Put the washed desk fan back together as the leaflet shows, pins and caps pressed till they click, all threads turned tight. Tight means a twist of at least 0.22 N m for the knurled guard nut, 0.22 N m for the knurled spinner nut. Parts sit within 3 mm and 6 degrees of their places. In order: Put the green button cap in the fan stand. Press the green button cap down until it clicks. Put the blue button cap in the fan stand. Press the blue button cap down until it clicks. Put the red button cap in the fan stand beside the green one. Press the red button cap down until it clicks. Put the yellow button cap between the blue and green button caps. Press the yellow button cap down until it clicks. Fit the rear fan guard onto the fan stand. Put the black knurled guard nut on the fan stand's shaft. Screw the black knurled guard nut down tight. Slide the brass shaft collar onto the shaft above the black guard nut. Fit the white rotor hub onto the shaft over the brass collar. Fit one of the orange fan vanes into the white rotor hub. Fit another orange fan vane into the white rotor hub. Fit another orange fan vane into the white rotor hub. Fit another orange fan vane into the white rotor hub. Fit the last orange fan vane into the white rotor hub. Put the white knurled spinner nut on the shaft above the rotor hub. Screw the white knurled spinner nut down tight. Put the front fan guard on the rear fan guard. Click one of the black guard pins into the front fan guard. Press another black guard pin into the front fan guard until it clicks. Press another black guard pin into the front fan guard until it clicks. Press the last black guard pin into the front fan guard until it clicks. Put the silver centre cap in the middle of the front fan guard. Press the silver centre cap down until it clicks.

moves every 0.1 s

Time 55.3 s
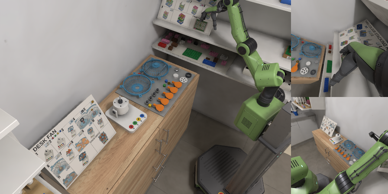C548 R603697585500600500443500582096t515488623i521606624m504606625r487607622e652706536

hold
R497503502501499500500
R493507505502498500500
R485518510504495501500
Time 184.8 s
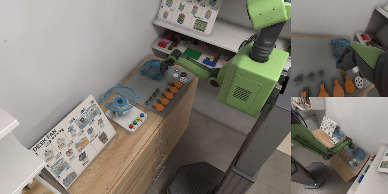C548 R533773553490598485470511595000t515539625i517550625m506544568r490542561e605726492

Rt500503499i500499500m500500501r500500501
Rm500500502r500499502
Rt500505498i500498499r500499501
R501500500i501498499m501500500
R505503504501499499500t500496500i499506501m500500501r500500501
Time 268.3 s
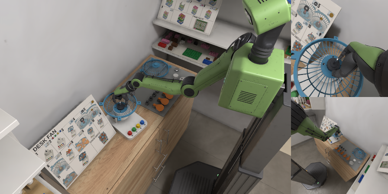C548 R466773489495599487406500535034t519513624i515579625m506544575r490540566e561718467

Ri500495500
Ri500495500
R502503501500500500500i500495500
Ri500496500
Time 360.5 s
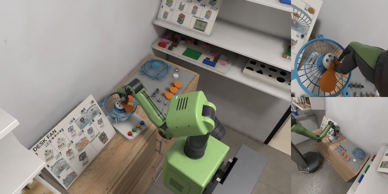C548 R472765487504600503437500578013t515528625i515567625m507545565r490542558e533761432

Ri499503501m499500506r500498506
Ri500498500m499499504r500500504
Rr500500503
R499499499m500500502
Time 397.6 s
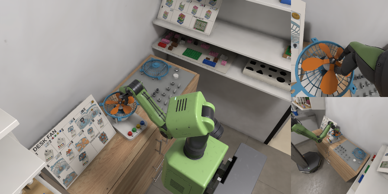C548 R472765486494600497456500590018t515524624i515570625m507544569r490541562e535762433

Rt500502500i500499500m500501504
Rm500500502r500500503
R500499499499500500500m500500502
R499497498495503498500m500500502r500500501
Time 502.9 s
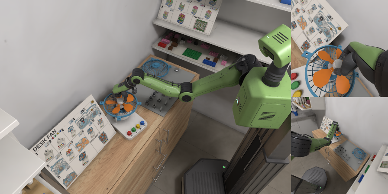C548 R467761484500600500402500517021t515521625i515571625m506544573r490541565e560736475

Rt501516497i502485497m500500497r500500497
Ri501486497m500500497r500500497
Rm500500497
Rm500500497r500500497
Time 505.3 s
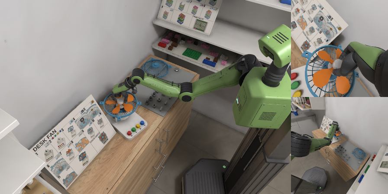C548 R467761484500600500401500517025t518519625i514573625m506545568r490542561e560736475

Rt500519497i502482497
Rt496517497i503483497r500500501
Rt495516497i503483496m500500501
Rt494517496i504483495
Rt494518496i505482495
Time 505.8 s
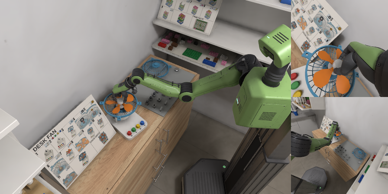C548 R467761484500600500402500517021t516522625i515571626m506545569r490542562e560736475

R500501500t493519496i506482495
Rt492521497i505482495
Rt492522497i504482495
Rt492522497i502481495
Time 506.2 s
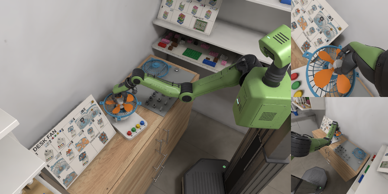C548 R467761483500600500402500518017t512523626i525566625m506545569r490542562e560736475

Rt493522497
Rt486505498i505500500
Rt484502498i506505501
Rt486501498i505507501
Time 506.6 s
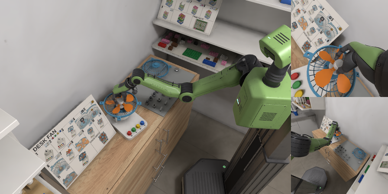C548 R467761483500600500402500517015t505523627i531562624m506545569r490542562e560736475

Rt498498499i499507501
Rt511494500i490509500
Rt518492500i482508500
R500499498t519494499i483505500
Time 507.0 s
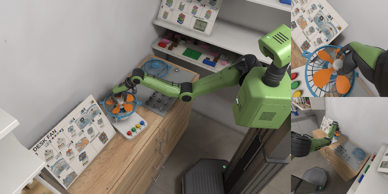C548 R467761484500600500402500517022t502521625i528572625m506545569r490542562e560736475

Rt512501499i490498500
Rt505511498i498488498
R500500500t501518497i502482497
Rt496517497i502483497
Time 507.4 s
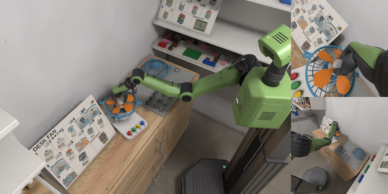C548 R466761484500600500401500517021t517521624i515571625m506545569r490542562e560736475

R500500501
Rt496516497i503484496
Rt496517496i504483495
Rt495518496i504483495
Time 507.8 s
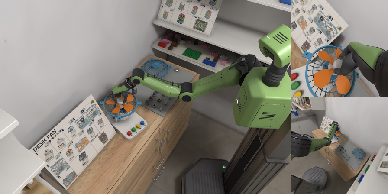C548 R466761484500600500402500517021t515521625i517569625m506545569r490542562e560736475

Ri504483495
Rt494520496i504483495
Rt493520496i503483495
Ri502483495
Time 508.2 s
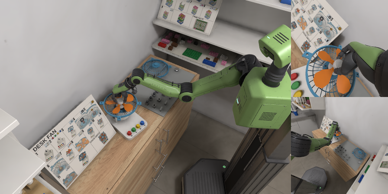C548 R467761483500600500402500518019t514522625i523568625m506545569r490542562e560736475

Rt489503500i503500500
Rt488500499i503503500
Rt489498499i503506500
Rt497498499i501505500
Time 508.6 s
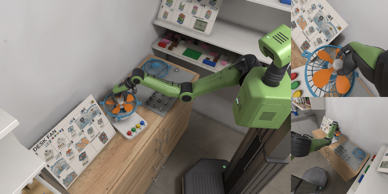C548 R467762484500600500402500518022t502521625i528571625m506545569r490542562e560736475

Rt505497500i495504500
Rt511496500i489504500
Rt513497500i487502500
R500500499t510501500i492499500
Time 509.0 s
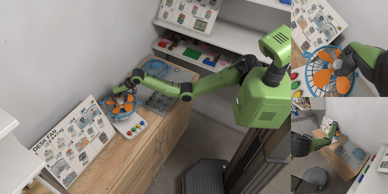C548 R466761484500600500402500517028t514517625i516575625m506545569r490542562e560736475

Rt505508499i497492499
Rt502516498i501484498
R500500500t500519497i502482497
Rt497517497i503483497
Rt496516496i503484496
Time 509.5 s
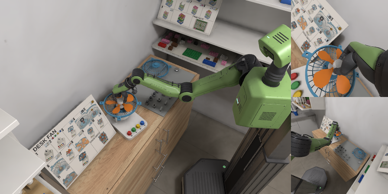C548 R466761484500600500401500517021t516522625i515570626m506544569r490542562e560736475

Rt496517496
Ri503484495
Rt496518496i504484495
hold
Rt495518496i503484495
hold
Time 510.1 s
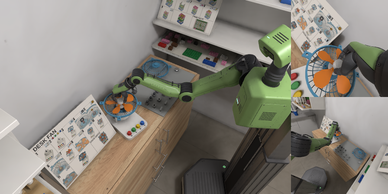C548 R466762484500600500402500518020t515522625i519569625m506545569r490542562e560736475

Rt495519496i502484496
Rt498514498i502489498
Rt495504499i502498499
Rt493497500i502505500
Rt494496500i501505500
Rt498497499i498505500
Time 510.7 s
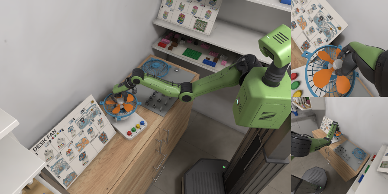C548 R467762484500600500402500517025t510519625i522573625m506545569r490542562e560736475

Rt503498499i495503500
Rt506499500i494501500
Rt499500500i501500500
Rt500501500i499500500m500499502r500500501
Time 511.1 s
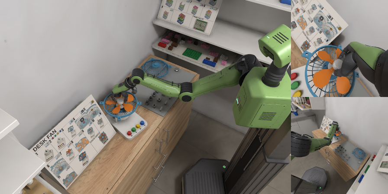C548 R466761484500600500402500517028t513517625i517575625m506545569r490542562e560736475

Rt502500500i498501500m500499505r500499504
Ri496501500
R501500500498503500500t503497500i498503500
R501501502494509501500t501498500
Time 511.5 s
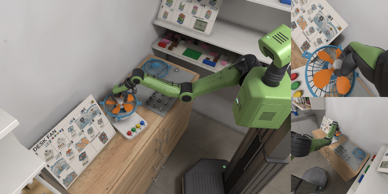C548 R466761484500600499402500519028t515517625i515576625m506544574r490541566e560736475

R501502504490515503500
R501502503488518504500
R501500502488517504500
R501500501490514504500
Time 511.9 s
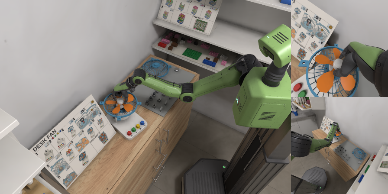C548 R467762484493598484409500541030t515516625i515578625m506544574r490541566e562739477

R501500501493510504500
R501500501497505502500
hold
hold
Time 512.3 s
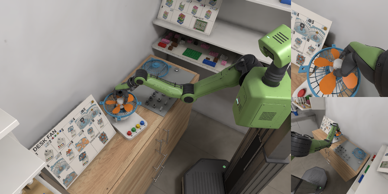C548 R467762484488597479413500550030t515516625i515578625m506544574r490541566e564740477

hold
Rt500506500i500495500
hold
Rt500506500
Rt500500499i500496500
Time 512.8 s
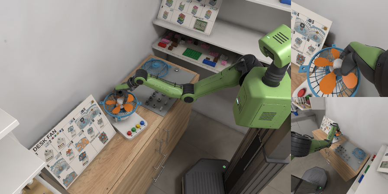C548 R467762484488597479413500549024t515520625i515574625m506544574r490541566e564740477

Ri500496500
Rt500498500i500496500
Rt500504500i500498500
Rt501514498i501489498m500500498r500500498
Rt501522495i502481495m500500497r500500497
Rt502524494i503477493m500500497
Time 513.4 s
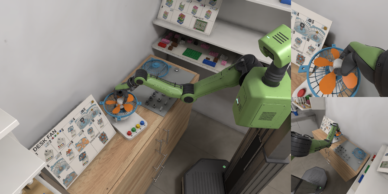C548 R467762484488597479413500549020t515522624i515570625m507544573r490541565e564740477

R500500500500499500500t501525493i503476492m500500497r500500497
R499499500502498499500m500500497r500500497
R499499499503495499500m500500497
R499499499505493498500m500500497r500500497
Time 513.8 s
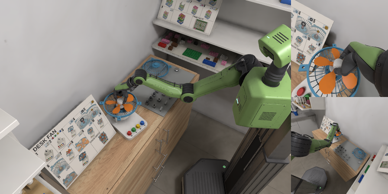C548 R467762484490598481411501546019t516523624i514570625m507544569r490541561e563739477

R499499499506491498500
R499499499507490498500m500500497r500501497
R499499498507490498500
R499499498507490498500t498524493i504477493m500500497r500501498
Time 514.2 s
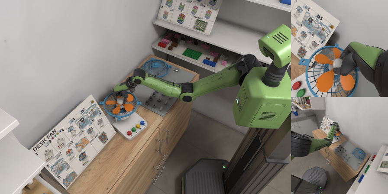C548 R467762484496599489406500534019t518522624i514569625m507544565r490541558e561738476

R499499498507489498500
R499499498507489498500m500501498r500501499
R500499497507489499500
R500499497507489499500
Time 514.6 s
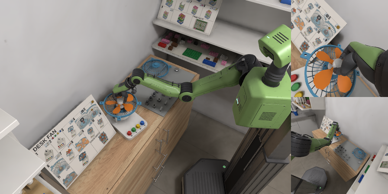C548 R467762484500600499402500520020t518522624i515569625m507545563r490542556e560737476

R500499498507489499500t496524493r500501499
R500499498507489499500
R500500498507489500500
R500500498507489500500
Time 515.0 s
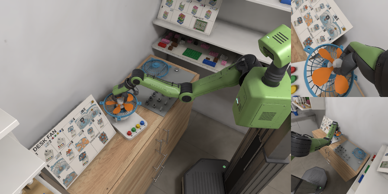C548 R467762484500600508400500506020t518522624i514569625m507545563r490543556e560736475

R500499498507489500500
R500500498507490500500
R500500498507490500500t495524493
R500500498506492500500
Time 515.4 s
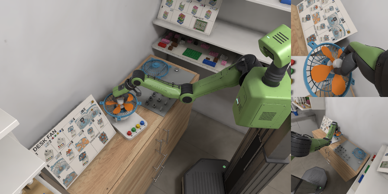C548 R467762484497598519401499489020t517523624i515569625m507545563r490543556e560737474

R500500498504494500500
R500499499
R500499500501499499500
hold
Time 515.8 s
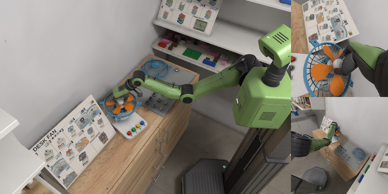C548 R467762484496597523401499484020t515522624i515569625m507545563r490543556e561738473

hold
Rt499515497i503486497
Rt500503500i501498500
Rt500499500i500501500
R500500500t499498500i499502500
Rt499497500i499503500
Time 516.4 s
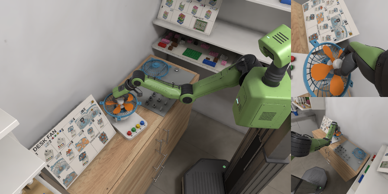C548 R467762484496597523401500484024t515519625i515571625m507545563r490543556e561737473

R500500500t500495500i500506500m500500502r500499502
Rt500493499i500510500m500499506r500499505
Rt500495500i500507500r500499505
Rt500498500i500503500m500500506r500499505
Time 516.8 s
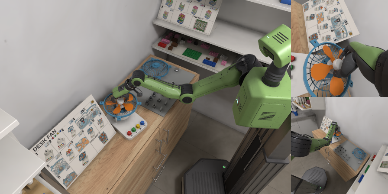C548 R467762484496597523401500484034t515513624i514580625m507544568r490542560e560737474

Rm500500506r500499505
R500499501499502500500r500499504
R499498503495507498500r500499503
R499497505492512496500r500499502
